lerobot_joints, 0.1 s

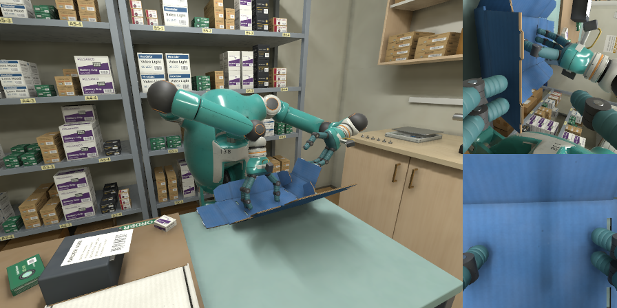R joints 109 39 -98 106 -100 67 0, 460 -27 21, 29 -2 -96, 5 -100 3, 93, tips 0 -56 145, 12 54 147, -12 55 146. L joints 34 62 -10 104 -56 73 -58, 425 182 141, 2 -91 -42, 1 -42 91, 56, tips 0 37 145, 12 -37 146, -12 -36 147. Torso joints 477. Base. Camera 1036 -342 392, -90 33 -30, 35 94 -3
{"right_j1.pos": 108.6, "right_j2.pos": 38.8, "right_j3.pos": -98.3, "right_j4.pos": 106.1, "right_j5.pos": -99.8, "right_j6.pos": 66.8, "right_j7.pos": -0.2, "right_grip.pos": 73, "right_thumb_x.pos": 0.0, "right_thumb_y.pos": -55.7, "right_thumb_z.pos": 145.3, "right_index_x.pos": 11.5, "right_index_y.pos": 53.6, "right_index_z.pos": 147.0, "right_middle_x.pos": -11.5, "right_middle_y.pos": 54.5, "right_middle_z.pos": 146.3, "left_j1.pos": 34.3, "left_j2.pos": 62.0, "left_j3.pos": -10.2, "left_j4.pos": 104.3, "left_j5.pos": -56.0, "left_j6.pos": 72.9, "left_j7.pos": -58.4, "left_grip.pos": 44, "left_thumb_x.pos": 0.0, "left_thumb_y.pos": 36.5, "left_thumb_z.pos": 145.0, "left_index_x.pos": 11.5, "left_index_y.pos": -36.6, "left_index_z.pos": 146.4, "left_middle_x.pos": -11.5, "left_middle_y.pos": -35.9, "left_middle_z.pos": 146.7, "t1.pos": 477.3, "forward.pos": 0.0, "left.pos": 0.0, "turn_left.pos": 0.0}

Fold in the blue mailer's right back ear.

{"right_j1.pos": 107.8, "right_j2.pos": 38.7, "right_j3.pos": -98.9, "right_j4.pos": 106.3, "right_j5.pos": -100.8, "right_j6.pos": 66.0, "right_j7.pos": 0.5, "right_grip.pos": 61, "right_thumb_x.pos": 0.0, "right_thumb_y.pos": -53.5, "right_thumb_z.pos": 146.3, "right_index_x.pos": 11.5, "right_index_y.pos": 53.9, "right_index_z.pos": 147.0, "right_middle_x.pos": -11.5, "right_middle_y.pos": 46.2, "right_middle_z.pos": 148.1, "left_j1.pos": 34.7, "left_j2.pos": 62.1, "left_j3.pos": -10.2, "left_j4.pos": 104.1, "left_j5.pos": -56.0, "left_j6.pos": 73.0, "left_j7.pos": -58.2, "left_grip.pos": 44, "left_thumb_x.pos": 0.0, "left_thumb_y.pos": 36.5, "left_thumb_z.pos": 145.1, "left_index_x.pos": 11.5, "left_index_y.pos": -36.0, "left_index_z.pos": 146.4, "left_middle_x.pos": -11.5, "left_middle_y.pos": -35.5, "left_middle_z.pos": 146.7, "t1.pos": 476.5, "forward.pos": 0.0, "left.pos": 0.1, "turn_left.pos": 0.0}
